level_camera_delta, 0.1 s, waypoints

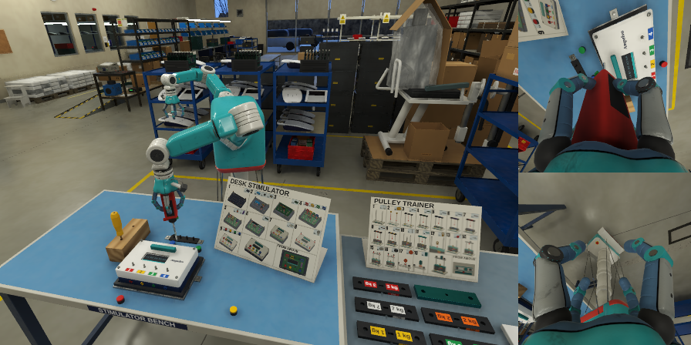R -535 478 1739, 1 100 0, 99 -1 15, 72, tips 0 -43 123, 43 0 123, 0 43 123, -43 0 123. L -324 554 831, -1 100 1, 21 1 -98, 35, tips 0 24 121, 24 0 121, 0 -24 122, -24 0 122. Base. Camera 800, -1 45 89, 100 2 0

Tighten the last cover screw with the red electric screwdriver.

R499500500499500500499t500500499i500500499m500502500r500500500 L382484529500500500485t500470480i460503468m498540470r542503467 B501500501
